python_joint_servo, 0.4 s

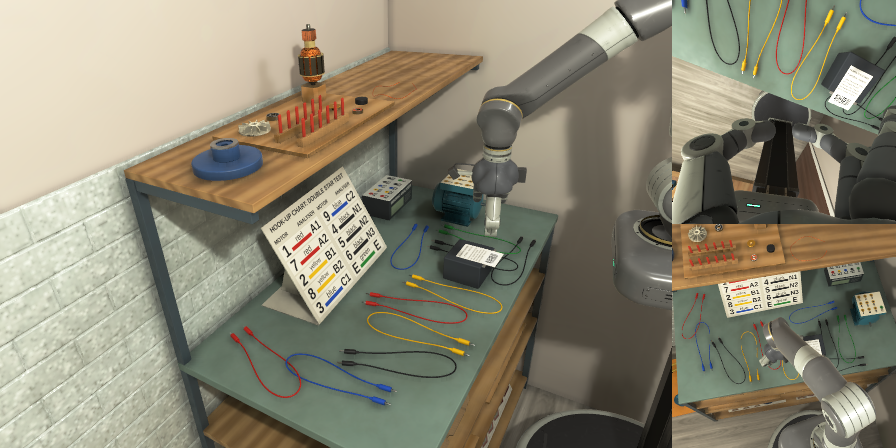R joints -10 2 1 128 -16 59 75, 434 73 282, 0 0 -100, 17 -99 0, 20, tips 0 -23 158, 30 125 157, 0 20 160, -30 125 157. Torso joints 849. Base. Camera 314 1169 910, 37 -79 -49, -92 -40 -6
arm.servo_j([-0.171, 0.038, 0.022, 2.227, -0.275, 1.027, 1.318])
arm.gripper.move(0.020)
arm.move_thumb(0.000, -0.023, 0.158)
arm.move_index(0.030, 0.125, 0.157)
arm.move_middle(0.000, 0.020, 0.160)
arm.move_ring(-0.030, 0.125, 0.157)
torso.move(0.849)
base.move(0.000, 0.000, 0.000)

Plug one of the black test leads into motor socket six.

arm.servo_j([-0.174, 0.037, 0.024, 2.229, -0.276, 1.025, 1.324])
base.move(0.000, 0.000, -0.127)
